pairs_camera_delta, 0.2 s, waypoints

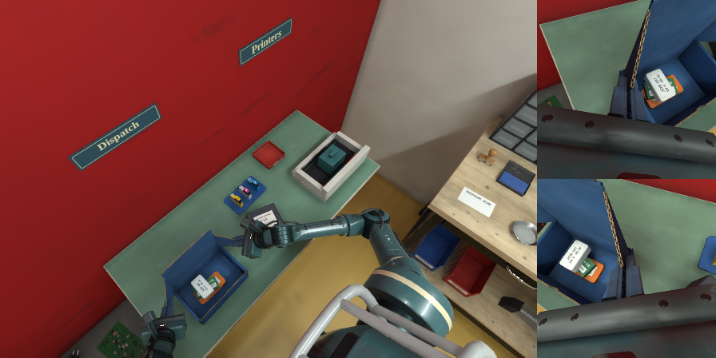R -119 213 1032, -76 22 61, 12 -87 47, 2. L -302 382 932, -17 -33 93, 98 -11 14, 2. Base. Camera 1141, 0 -52 -85

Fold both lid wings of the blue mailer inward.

R: position x=-2 y=+11 z=-3 rotation rx=-0.4 ry=+4.1 rz=+8.2 grip=+2 | L: position x=+11 y=-1 z=+2 rotation rx=+0.8 ry=-4.4 rz=-8.4 grip=+2 | base forward=+0 left=+0 turn_left=+0.0
